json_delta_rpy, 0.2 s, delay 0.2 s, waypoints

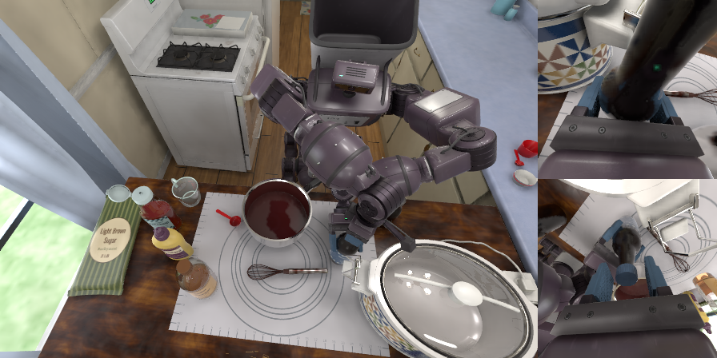R 785 -9 226, 1 0 -100, 88 -47 1, 50. L 786 -11 102, 89 7 -45, 9 -100 1, 67. Camera 1063 -200 861, -55 -8 -83, -11 99 -2

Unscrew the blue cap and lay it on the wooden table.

{"right": {"position": {"x": -0.9, "y": 0.5, "z": 0.8}, "rotation": {"roll": 0.0, "pitch": 0.0, "yaw": -0.3}, "grip": 0.00}, "left": {"position": {"x": -0.2, "y": 0.3, "z": 0.5}, "rotation": {"roll": 0.0, "pitch": 0.4, "yaw": 0.2}, "grip": 0.60}}
